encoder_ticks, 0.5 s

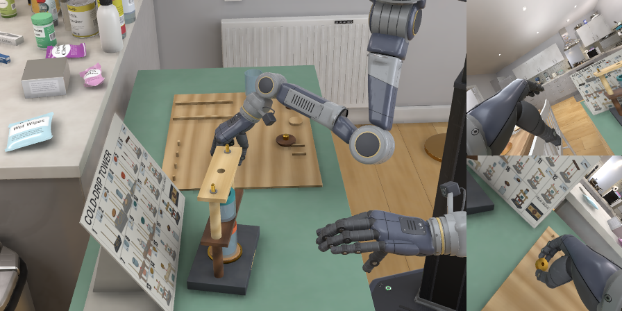R joints -1 31 91 103 -5 -75 -47, 280 -554 64, 0 0 -100, 64 -77 0, 22, tips 15 28 124, 24 65 125, 6 65 125, -10 43 56, -22 42 51. L joints 4 63 -36 38 107 -47 -67, 712 -66 289, 26 -68 -69, -43 56 -71, 96, tips 15 12 123, 21 -106 124, 4 -106 125, -13 -107 122, -28 -104 102. Torso joints 621. Base. Camera 1501 203 1013, -72 -44 -54, -50 86 -3
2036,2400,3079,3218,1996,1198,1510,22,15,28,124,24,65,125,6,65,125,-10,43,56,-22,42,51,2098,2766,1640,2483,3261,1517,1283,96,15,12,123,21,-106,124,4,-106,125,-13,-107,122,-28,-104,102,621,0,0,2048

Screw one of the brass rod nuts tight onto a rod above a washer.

2053,2424,3042,3226,1979,1160,1491,7,16,44,119,23,57,123,6,56,122,-10,42,56,-21,41,51,2097,2766,1641,2481,3262,1517,1281,96,15,12,123,21,-106,124,4,-106,125,-13,-107,122,-28,-104,102,622,0,0,2048
